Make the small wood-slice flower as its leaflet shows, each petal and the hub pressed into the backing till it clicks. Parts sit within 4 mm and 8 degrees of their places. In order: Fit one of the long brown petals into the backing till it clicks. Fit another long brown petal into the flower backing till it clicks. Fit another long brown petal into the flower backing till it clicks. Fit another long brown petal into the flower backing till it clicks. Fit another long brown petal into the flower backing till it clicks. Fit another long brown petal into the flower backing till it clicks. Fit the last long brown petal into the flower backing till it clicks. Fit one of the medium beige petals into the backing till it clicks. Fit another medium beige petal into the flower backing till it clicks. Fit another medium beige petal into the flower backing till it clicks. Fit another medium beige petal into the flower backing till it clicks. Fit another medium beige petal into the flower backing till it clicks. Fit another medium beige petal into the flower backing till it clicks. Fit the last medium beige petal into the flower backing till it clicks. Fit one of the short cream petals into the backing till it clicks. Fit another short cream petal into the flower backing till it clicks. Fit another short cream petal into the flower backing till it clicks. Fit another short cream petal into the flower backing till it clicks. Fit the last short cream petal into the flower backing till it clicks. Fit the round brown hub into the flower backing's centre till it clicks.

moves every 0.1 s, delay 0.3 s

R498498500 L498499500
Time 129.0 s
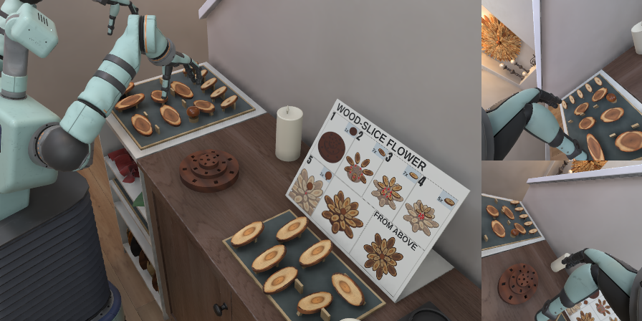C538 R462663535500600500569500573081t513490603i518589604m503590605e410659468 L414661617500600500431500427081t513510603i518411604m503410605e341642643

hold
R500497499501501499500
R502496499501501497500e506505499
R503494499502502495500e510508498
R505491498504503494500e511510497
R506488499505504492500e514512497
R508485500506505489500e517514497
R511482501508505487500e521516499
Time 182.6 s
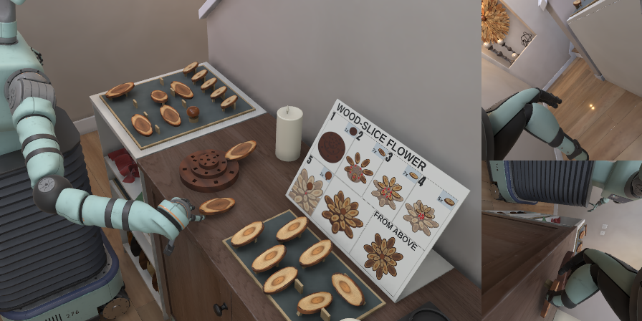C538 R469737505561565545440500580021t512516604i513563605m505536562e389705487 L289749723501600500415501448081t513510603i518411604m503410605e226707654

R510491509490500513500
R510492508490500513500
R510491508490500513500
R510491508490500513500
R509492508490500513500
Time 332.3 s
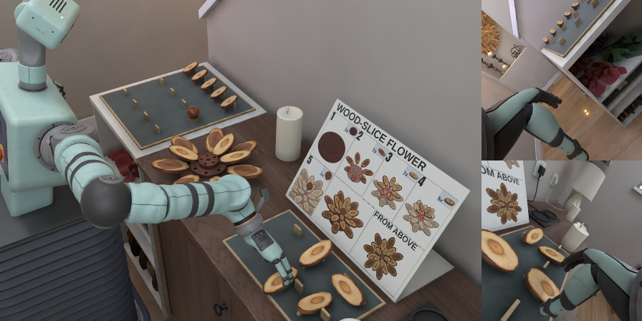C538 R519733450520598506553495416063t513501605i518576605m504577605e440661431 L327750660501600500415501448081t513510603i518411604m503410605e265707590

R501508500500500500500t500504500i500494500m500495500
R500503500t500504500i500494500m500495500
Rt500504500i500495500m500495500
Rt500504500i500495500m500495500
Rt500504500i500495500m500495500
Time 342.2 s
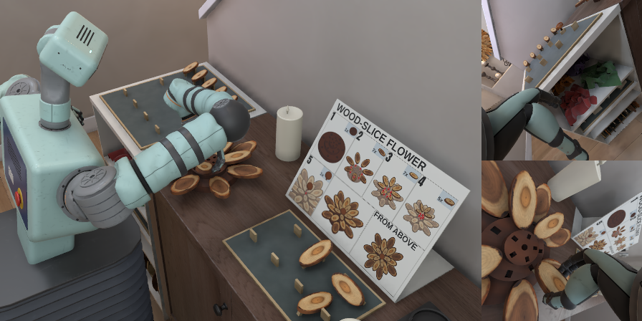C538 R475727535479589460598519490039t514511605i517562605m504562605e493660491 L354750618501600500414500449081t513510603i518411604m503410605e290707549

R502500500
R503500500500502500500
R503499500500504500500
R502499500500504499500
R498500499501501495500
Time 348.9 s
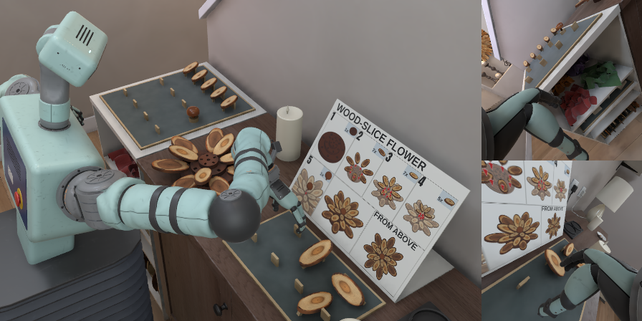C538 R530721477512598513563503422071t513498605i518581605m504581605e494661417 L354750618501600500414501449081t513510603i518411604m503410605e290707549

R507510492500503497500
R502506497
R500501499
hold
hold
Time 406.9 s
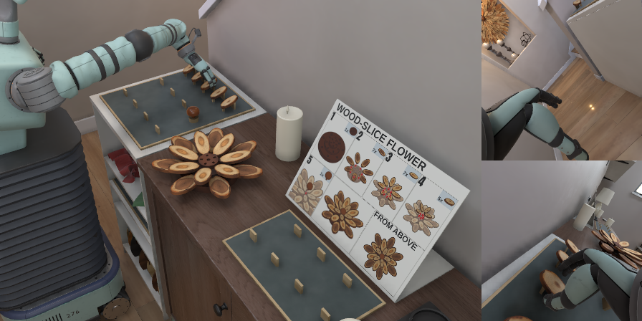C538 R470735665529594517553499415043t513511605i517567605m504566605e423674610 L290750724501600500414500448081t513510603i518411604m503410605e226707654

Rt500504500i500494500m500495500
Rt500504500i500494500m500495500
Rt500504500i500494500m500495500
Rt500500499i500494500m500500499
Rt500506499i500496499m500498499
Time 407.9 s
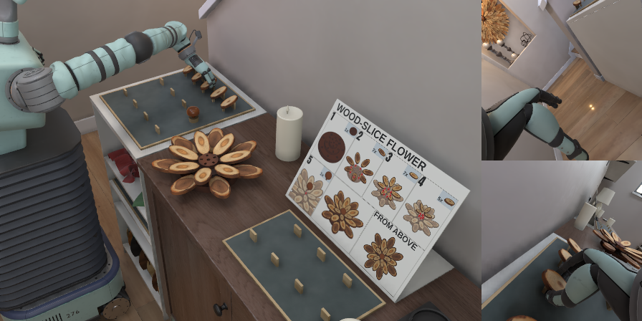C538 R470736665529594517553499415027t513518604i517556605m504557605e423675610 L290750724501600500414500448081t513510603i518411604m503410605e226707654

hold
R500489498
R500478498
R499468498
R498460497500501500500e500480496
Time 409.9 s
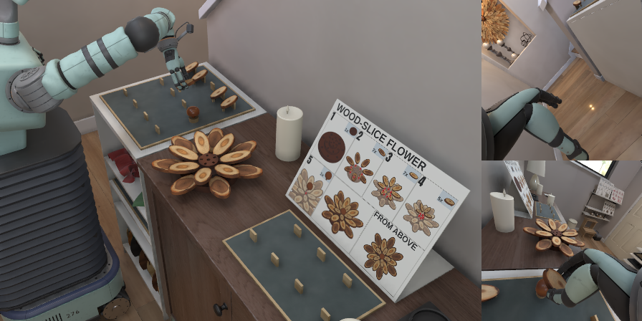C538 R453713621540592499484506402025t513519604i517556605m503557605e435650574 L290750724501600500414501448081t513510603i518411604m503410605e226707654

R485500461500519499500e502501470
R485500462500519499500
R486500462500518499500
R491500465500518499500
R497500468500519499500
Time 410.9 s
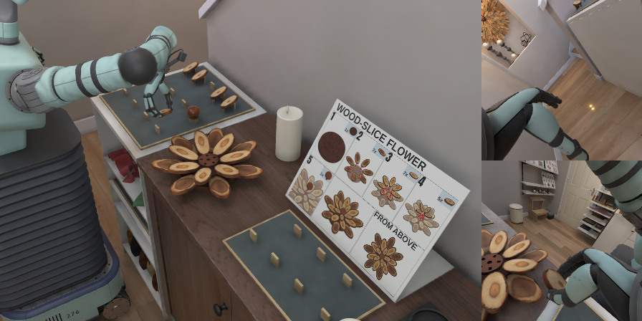C538 R443713582536590475425512435025t512519604i517556605m504557605e436655540 L290750724501600500414501448081t513510603i518411604m503410605e226707654

R513499480499517498500
R514499479499517498500
R514499479499517498500
R514499480499517498500
R514499480499518497500
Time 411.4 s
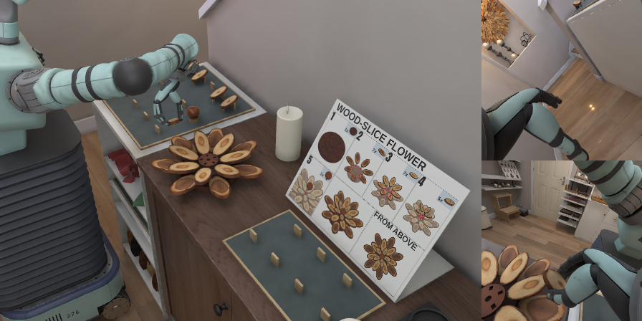C538 R451713570528588462408514464025t512519604i517556605m504557605e434656532 L290750724501600500414501448081t513510603i518411604m503410605e226707654

R514499480499517497500
R514499480499517498500
R514499480498517499500
R514498479498517498500
R514498480498517498500
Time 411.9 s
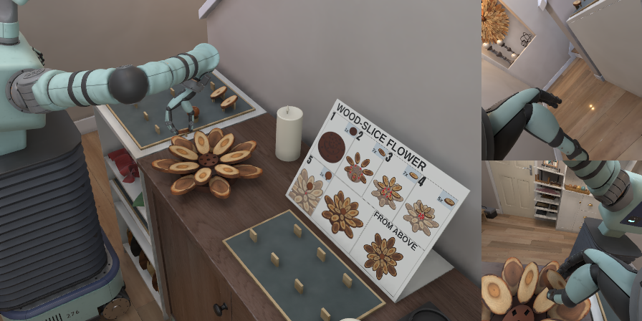C538 R459713559516587453401517497025t512519604i517556605m504557605e432658527 L290750724501600500414501448081t513510603i518411604m503410605e226707654

R514500480498517499500
R513505482498515499500
R510509486499512498500t503527492i500484495
R505513492499507499500
R501515496
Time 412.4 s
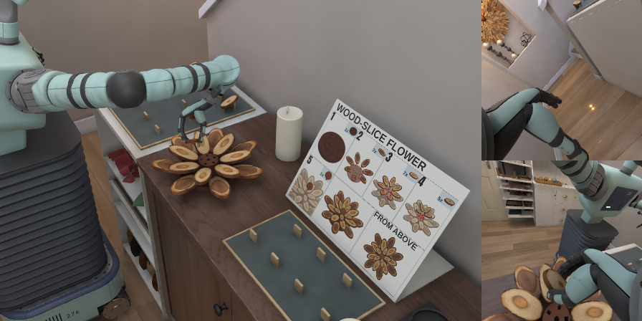C538 R467714547500585447406519529025t512519604i517556605m504557605e432661526 L290750724501600500414501448081t513510603i518411604m503410605e226707654

R499509499500500499500
hold
hold
hold
hold
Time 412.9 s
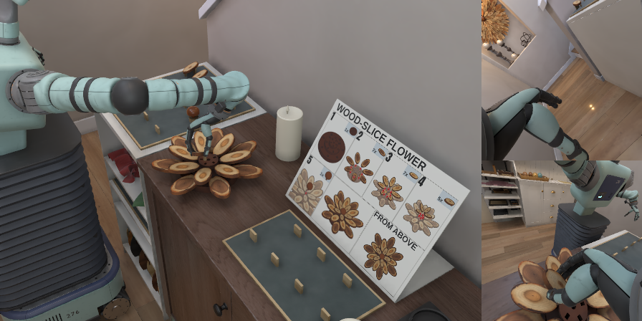C538 R469720544496584446409520537026t512518605i517556605m504557605e433664525 L290750724501600500414500448081t513510603i518411604m503410605e226707654

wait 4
R499498501
hold
hold
hold
R499504500t504527491
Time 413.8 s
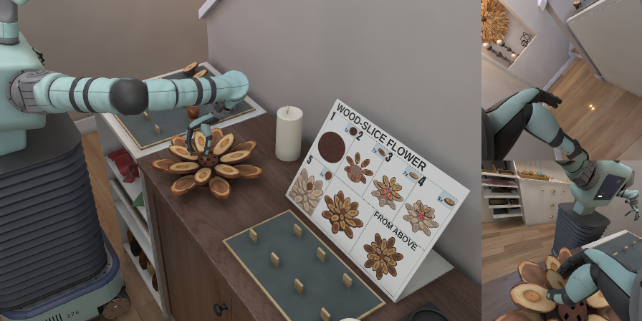C538 R469720545497584446409520537026t512518605i517556605m504557605e433664526 L290750724501600500414500448081t513510603i518411604m503410605e226707654

R499510500500499501500
R499509500
R499505500
R498503500
R498501500
R498499501500499499500
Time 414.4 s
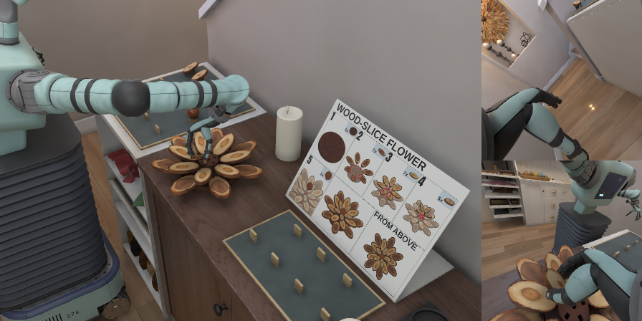C538 R469724545496584446409519536025t514518605i517556605m504557605e434666526 L290750724501600500414500448081t513510603i518411604m503410605e226707654

R498499503500498500500
R497499503501497500500t500527491m500490496
R498499502501496501500
R500500499503498504500
R502501497505501507500
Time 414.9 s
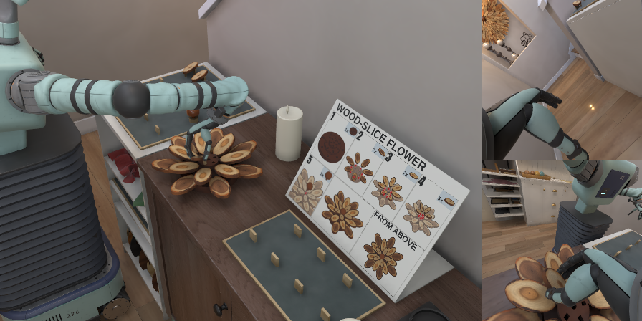C538 R468725546498584446408520535025t515518605i517556605m504556605e434666526 L290750724501600500414500448081t513510603i518411604m503410605e226707654

R503502494507504509500
R504502494508505509500
R502503495507503506500
R500504496505501503500
R499502497503500501500
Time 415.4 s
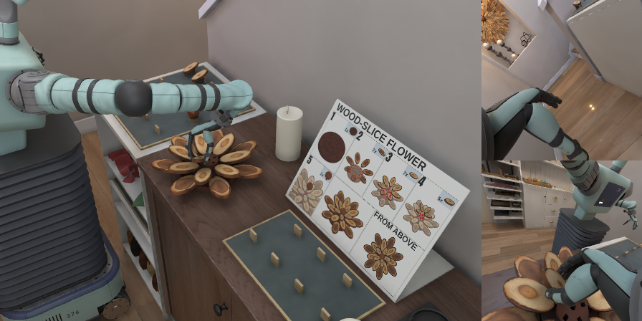C538 R469726544487588454407506537025t514518605i517556605m503556605e436668530 L290750724501600500414501448081t513510603i518411604m503410605e226707654

hold
hold
Rt500521494i500488496m500492497
Rt500507499i500496499m500497499
Rt500499500i500501500m500501500
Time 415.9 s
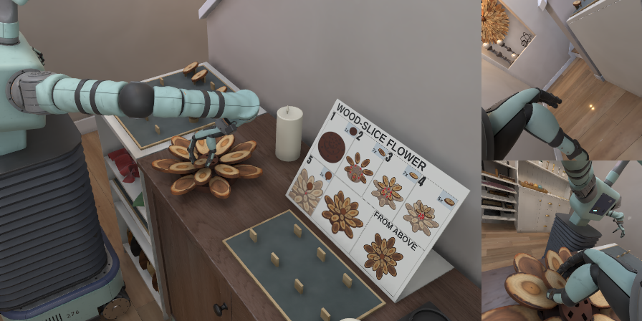C538 R470728543483590461408499539025t513519605i517556605m503557605e436669530 L290750724501600500414501448081t513510603i518411604m503410605e226707654

Rt500499500i500501500m500501500
Rt500499500i500502500m500502500
Rt500498500i500502500m500502500
Rt500495500i500506500m500506500
Ri500507500m500507500
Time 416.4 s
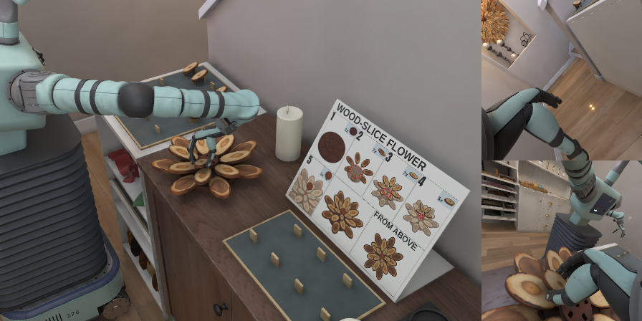C538 R470728543483590460408499539030t513516605i517558605m503558605e436669530 L290750724501600500414501448081t513510603i518411604m503410605e226707654

Rt500497500
hold
Rt500501500
R499498500
R499497500
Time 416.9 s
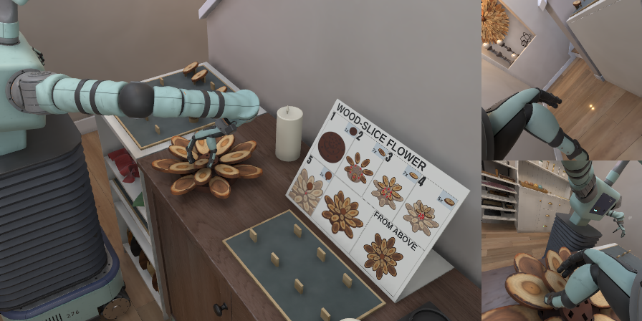C538 R470728543483590460408499539042t512512605i517566605m503566605e436669530 L290750724501600500414500448081t513510603i518411604m503410605e226707654

R499494500
R500491500
R503489502499498494500
R508489505498495487500
R512491505498494485500
R513494506498494485500
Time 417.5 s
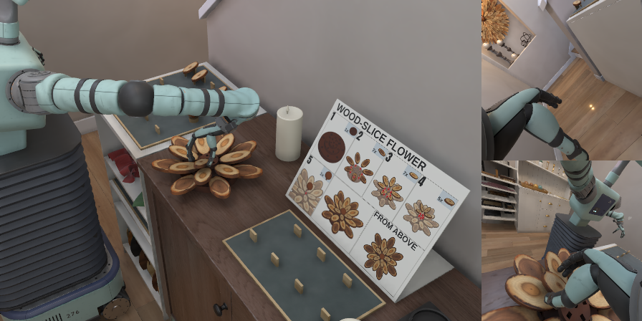C538 R470726543484590460408501538041t513513605i517566605m503566605e435667529 L290750724501600500414500448081t513510603i518411604m503410605e226707654

R510500506498494485500
R506505504499494486500
R502506501500497491500
R500506500500499496500
R499507500
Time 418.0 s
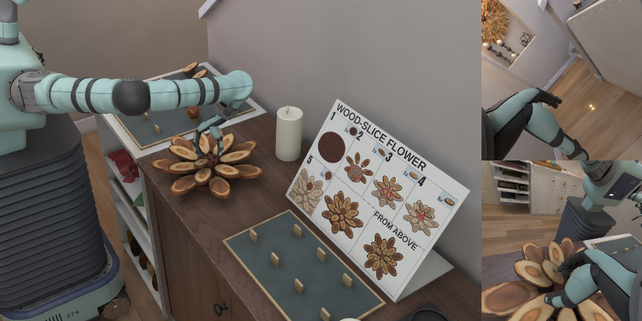C538 R478724547514589456408528527041t513513605i517566605m503566605e433666525 L290750724501600500414500448081t513510603i518411604m503410605e226707654

R500509499
R501509498i500504501
Ri500506501
Ri499508501m500504502
R502506496500500500500i499509501
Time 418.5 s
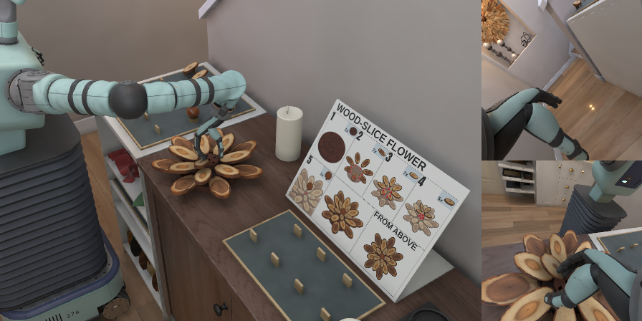C538 R478726548520588456409534525037t513513605i518561604m504564604e433667525 L289750724501600500414501448081t513510603i518411604m503410605e226707655

Ri499510501m500505502
R502504497t500499499i498513501m500507502
R501493498t500493499i498520500m500514502
R499481502501501500500t500492500i498523500m499517502
R499476515504504500500m500511500
R500478530507507500500i501499500m500501499
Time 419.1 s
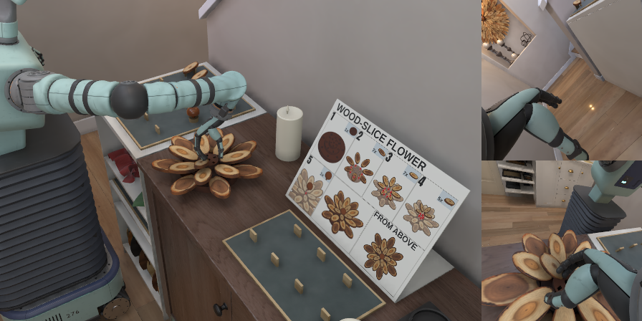C538 R478726548520588456409533525040t513512604i518564605m504565605e433666525 L290750724501600500414500448081t513510603i518411604m503410605e226707655

R502486541510509500500i501492501m500496499
R504494548513510500500
R505499550514511500500
R505500550514511499500i500498500m500499500
R504499550514511498500m500499500
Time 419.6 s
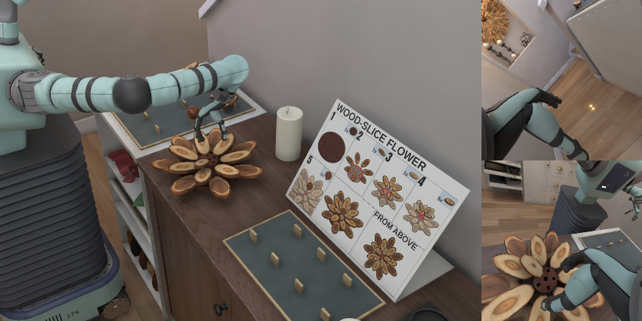C538 R479717563515593466413529539060t512505605i517577605m503576605e436666531 L290750724501600500414501448081t513510603i518411604m503410605e226707654

R503498551513511497500
R503499551513511496500
R503500551514511495500
R504499551514511495500
R504499551514511495500
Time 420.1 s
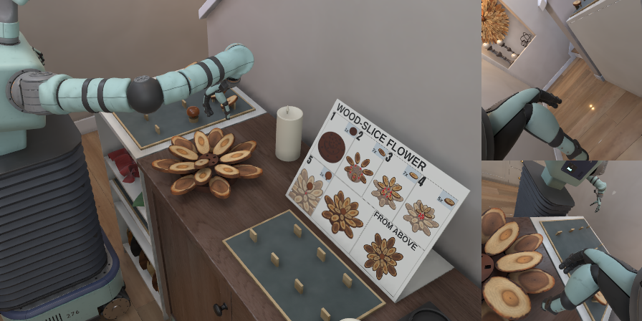C538 R482717592513598487424518562057t512504605i517574606m503574605e440673541 L290749724501600500414501448081t513510603i518411604m503410605e226707654

R503500551513511494500
R502501550513511493500
R502507543511509493500
R502514532508507495500
R501517518505504497500
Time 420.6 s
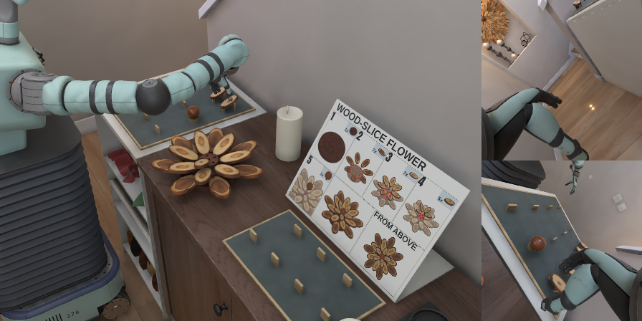C538 R484718621522597507441508580057t512504605i517574606m503574605e442680549 L290750724501600500414500448081t513510603i518411604m503410605e226707654

R500516505
R499510499
R499503499501500499500
hold
hold
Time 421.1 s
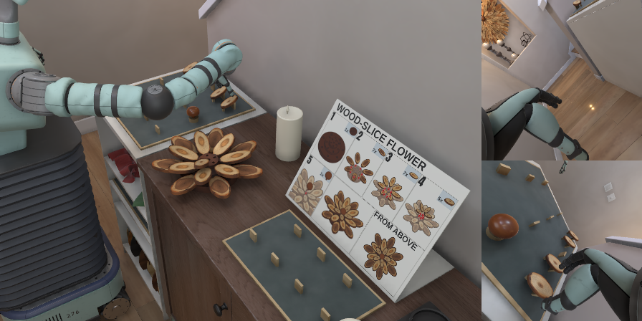C538 R485725634528595514448503586057t512505605i517574606m503574605e442686552 L290750724501600500414500448081t513510603i518411604m503410605e226707654

hold
hold
R499498499
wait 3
R501507500501500500500t500504500i500496500m500495500
R502516501503499500500
R503517501503499500500t500504500m500495500
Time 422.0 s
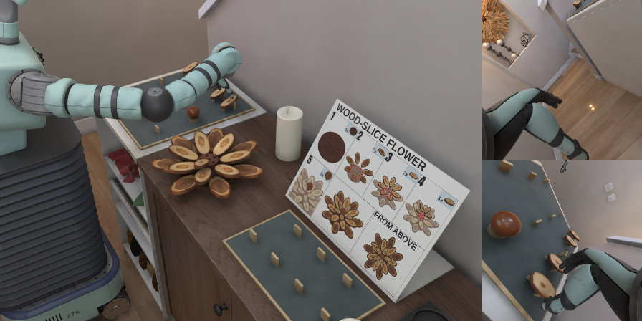C538 R485726633529595514448503586057t512504605i517574606m503574605e442687552 L290750724501600500414501448081t513510603i518411604m503410605e226707654

R503516501502499500500t500504500i500496500m500495500
R502512501t500504500i500496500m500495500
R501508501t500504500i500496500m500495500
Rt500504500i500495500m500495500
R500500500t500504500i500495500m500495500
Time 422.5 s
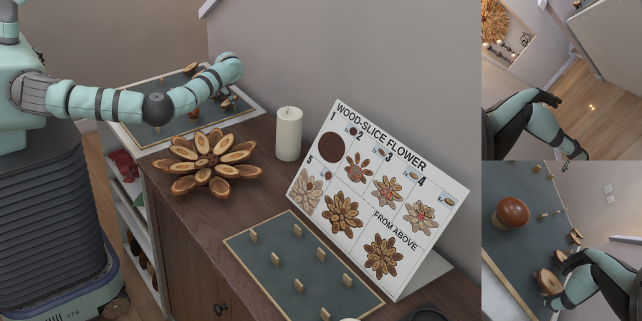C538 R487734635528594518447499585046t513509605i517569606m503568605e442692553 L290750724501600500414500448081t513510603i518411604m503410605e226707654

Rt500504500i500494500m500495500
Rt500504500i500494500m500495500
R499498499t500505500i500494500m500495500
Rt500505500i500494500m500495500
Rt500500499i500499500m500497500
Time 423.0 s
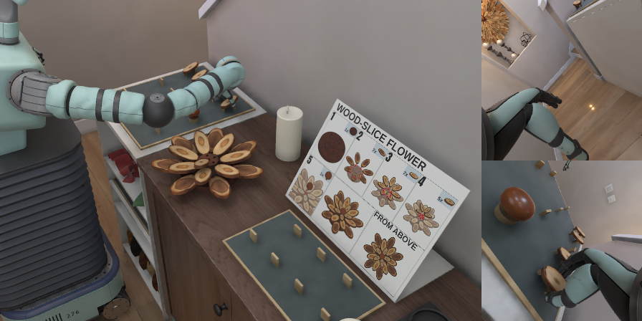C538 R488736635528594518447499585033t513515605i517561606m503560605e442693554 L290750724501600500414500448081t513510603i518411604m503410605e226707654

Rt501510498i500493498m500497499
Rt502521494i500487495m500494497
Rt502529491i500482494m500492496
hold
Rm500492497
